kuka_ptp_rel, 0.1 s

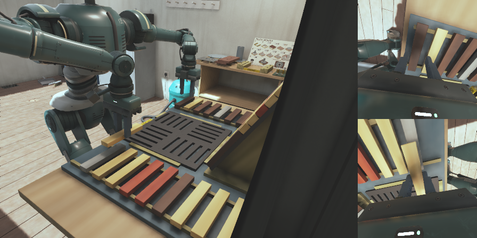R joints 105 51 -115 122 -89 74 -20, 373 -194 90, -1 0 -100, -100 1 1, 27. L joints 65 75 -74 133 -101 88 -32, 322 279 82, 1 0 -100, 100 0 1, 42. Torso joints 384. Base. Camera 827 -626 436, -46 77 -43, 84 54 6

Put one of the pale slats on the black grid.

R: PTP_REL {A1 -1.05, A2 -4.29, A3 1.16, A4 -4.08, A5 1.02, A6 -0.02, A7 0.17}
R: GRIP(19.1)
